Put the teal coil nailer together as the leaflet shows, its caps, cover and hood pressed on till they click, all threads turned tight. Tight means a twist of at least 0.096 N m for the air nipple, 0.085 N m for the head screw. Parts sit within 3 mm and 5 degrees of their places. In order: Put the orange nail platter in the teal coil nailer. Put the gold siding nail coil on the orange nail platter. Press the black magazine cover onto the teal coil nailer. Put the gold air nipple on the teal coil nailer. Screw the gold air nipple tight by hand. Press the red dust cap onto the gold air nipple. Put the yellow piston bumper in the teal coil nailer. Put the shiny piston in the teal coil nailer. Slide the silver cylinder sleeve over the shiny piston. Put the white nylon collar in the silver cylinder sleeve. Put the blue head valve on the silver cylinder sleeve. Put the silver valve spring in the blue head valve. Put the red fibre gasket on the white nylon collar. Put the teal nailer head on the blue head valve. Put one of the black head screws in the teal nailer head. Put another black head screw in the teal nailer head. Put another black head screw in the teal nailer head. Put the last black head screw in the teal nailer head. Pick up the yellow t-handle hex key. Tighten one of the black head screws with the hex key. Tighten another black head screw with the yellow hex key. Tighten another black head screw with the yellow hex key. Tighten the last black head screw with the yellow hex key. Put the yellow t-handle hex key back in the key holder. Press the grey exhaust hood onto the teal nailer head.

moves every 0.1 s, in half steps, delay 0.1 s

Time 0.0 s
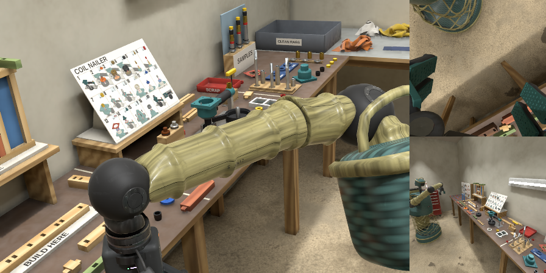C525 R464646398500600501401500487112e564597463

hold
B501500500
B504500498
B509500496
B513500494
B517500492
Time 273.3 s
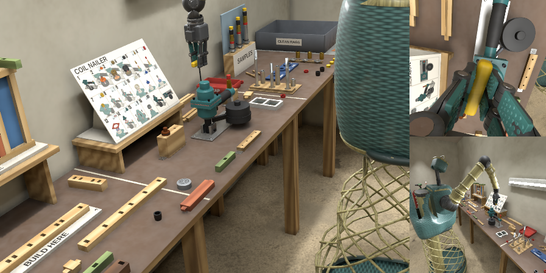C525 R482641724499600499574500433017e575508723

R500502500504560498500
hold
hold
hold
R500494500501496498500
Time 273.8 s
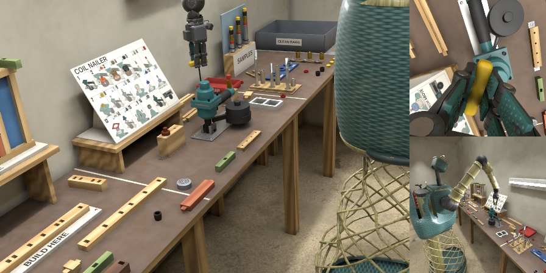C525 R481641724500600499545499411017e571504712

R501488498503486499500e513502521
R501488498503458499500e525512553
R503494499500432500500
R502500501498414499500
R499500497498402499500
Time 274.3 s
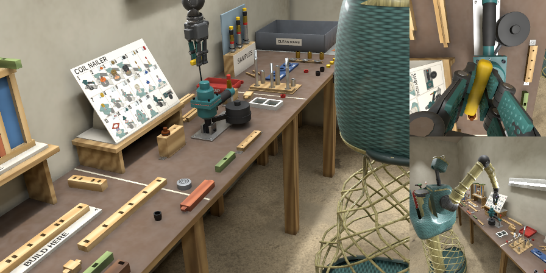C525 R482639724500600500574500433017e575506721

R499500497499394502500
R501498498499392502500
R502500501499392502500e521542567
R502500501500390500500
R501498498500390500500
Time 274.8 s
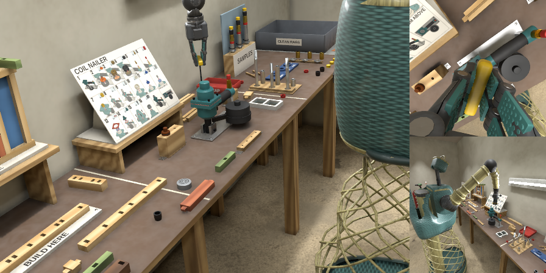C525 R482639724500600500597500525017e582517741

R500500500500392500500
R500500500498392499500
R500500500498390499500
R499500502499390502500e509542540
R499500502499392502500
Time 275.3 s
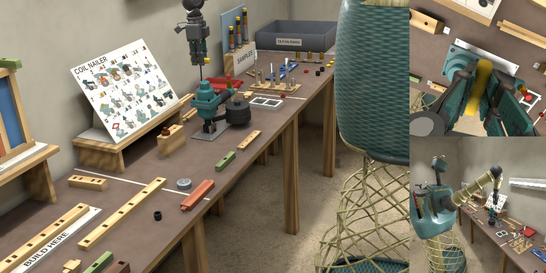C525 R482639724500600500529500596017e586530756

R498500499500392500500
R498500499500390500500
R497500501500390500500
R500500500500390500500
R498498499500392500500
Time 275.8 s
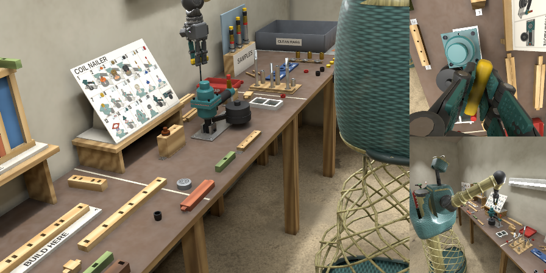C525 R481639725500600500434500575017e587541764

R498500499499390502500
R498500499500392500500
R498500499500394500500
R498498499500396500500
R499500497500396500500
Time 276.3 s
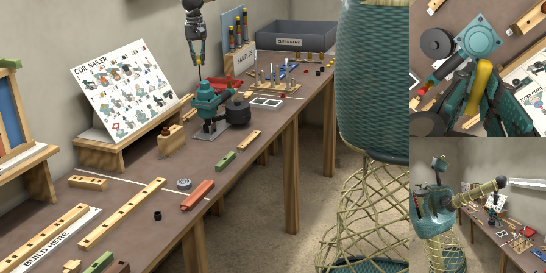C525 R481639725500600500401500485017e588550770

R499500497500396500500
R499500497500396500500
R499498497500406500500
R499500497500442500500
hold
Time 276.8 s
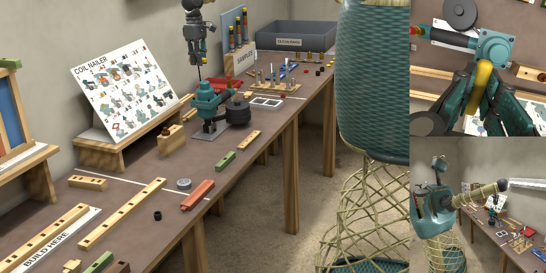C525 R481639724500600500450500413017e588557773

hold
hold
R503500499
R504500498
R504504498
R501508498500502500500
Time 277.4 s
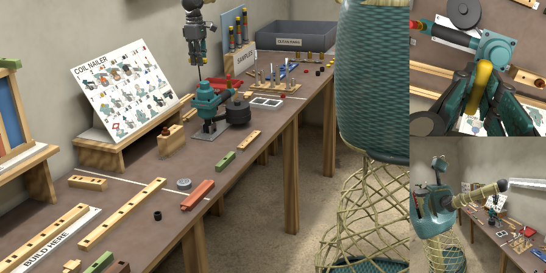C525 R481639724500600500453500412017e588557773

R500508500500512500500
R498504499500524500500
R501502498500532500500
R501500498500538500500
R500500500500562500500
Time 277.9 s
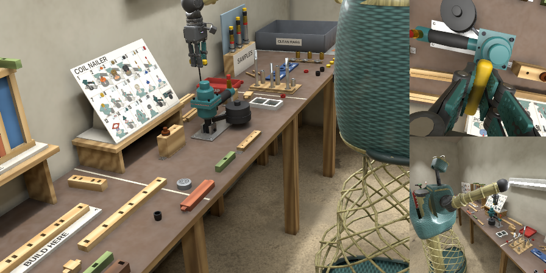C525 R481641724500600500440500420017e588557773

R500500500500588500500
R500500500500600500500
R501500498500602500500
R501500498500602500500
R501500498501602498500
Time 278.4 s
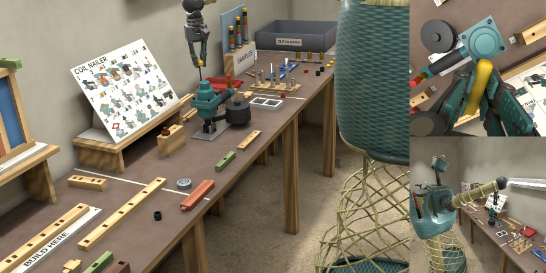C525 R482641725500600500401500484017e588552771

R501500498500602500500
R501500498500604500500
R501500498500604500500
R499500497501602498500e493462474
R499500497501602498500
